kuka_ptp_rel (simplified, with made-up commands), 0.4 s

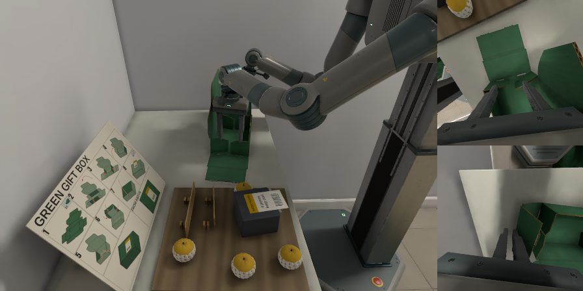R joints 7 5 14 106 9 -99 -1, 539 -347 64, 28 4 -96, 16 98 9, 13. L joints 50 4 -71 74 48 -91 -44, 582 -51 85, -1 0 -100, 96 -28 -1, 71. Torso joints 927. Base. Camera 634 898 689, 0 -83 -56, -100 1 -1

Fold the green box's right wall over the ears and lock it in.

R: PTP_REL {A1 -1.57, A2 -2.69, A3 4.04, A4 2.47, A5 7.28, A6 4.66, A7 -0.45}
R: GRIP(41.9)
L: PTP_REL {A1 0.07, A2 -0.19, A3 -0.03, A4 -0.36, A5 0.03, A6 0.05, A7 -0.10}
L: GRIP(71.4)
SET_base({forward -0.3, left 0.0, turn_left 0.00})
